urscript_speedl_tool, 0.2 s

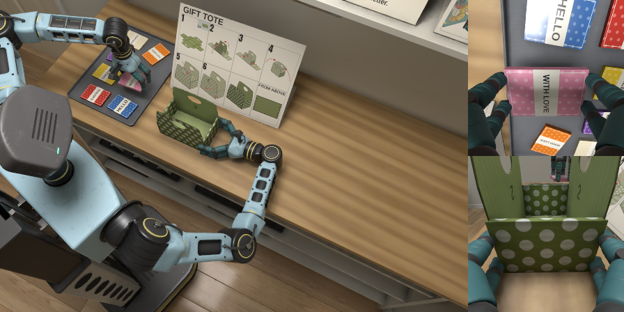R -62 1097 582, -88 17 44, 45 0 89, 103, tips 19 -58 131, 19 61 131, -19 60 132, -19 -58 132. L -333 1053 776, 0 100 0, -93 0 37, 84, tips 19 50 131, 19 -50 131, -19 -50 131, -19 50 132. Base. Camera 1929, 1 91 42, 100 -1 0

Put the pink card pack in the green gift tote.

speedl(in_tool([0.000, 0.000, 0.000, 0.00, 0.00, 0.00]), a=5) # right
rq_move(54) # right
set_thumb([0.000, 0.000, 0.000]) # right
set_index([0.000, 0.000, 0.000]) # right
set_middle([0.000, 0.000, 0.000]) # right
set_ring([0.000, 0.000, 0.000]) # right
speedl(in_tool([0.164, -0.185, -0.059, 0.01, 0.00, 0.30]), a=5) # left
rq_move(99) # left
set_thumb([0.000, 0.000, 0.000]) # left
set_index([0.000, 0.000, 0.000]) # left
set_middle([0.000, 0.000, 0.000]) # left
set_ring([0.000, 0.000, 0.000]) # left
set_base([0.000, 0.000, 0.00])
